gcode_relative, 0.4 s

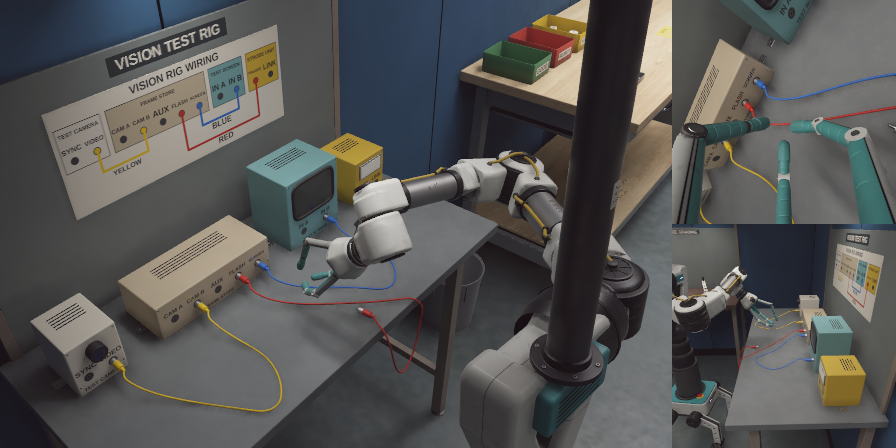R 592 -35 112, 69 8 -72, -71 -9 -70, 25, tips 0 -26 199, 13 8 200, -14 8 199. Base. Camera -211 563 1010, 61 -51 -60, -66 -75 -2

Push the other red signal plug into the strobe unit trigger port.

G91 G1 X-0.3 Y-2.0 Z0.1
M100 (base) -66.1 -40.1 0.0
